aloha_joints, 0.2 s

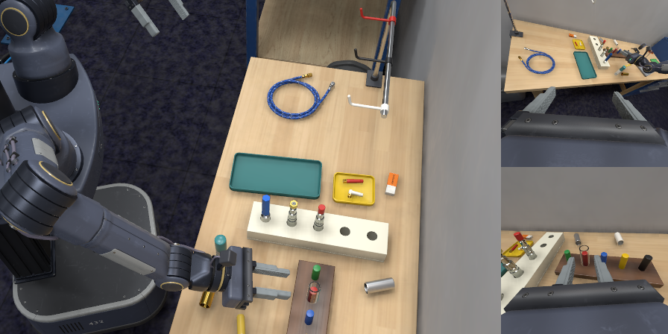R joints 69 39 23 103 132 36 -3, 515 -553 96, 92 -20 -34, -21 -98 0, 36. L joints -22 -3 -7 128 37 26 126, 391 53 287, 45 -65 -61, -64 -71 28, 110. Torso joints 503. Camera 352 -993 1135, 13 57 -81, 98 -22 0
[-0.392, -0.055, -0.129, 2.233, 0.645, 0.455, 2.199, 1.00, 1.204, 0.683, 0.405, 1.806, 2.299, 0.627, -0.046, 0.33, 0.503]

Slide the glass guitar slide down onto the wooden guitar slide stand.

[-0.392, -0.054, -0.129, 2.232, 0.645, 0.455, 2.199, 1.00, 1.244, 0.592, 0.419, 1.878, 2.262, 0.629, 0.009, 0.33, 0.502]
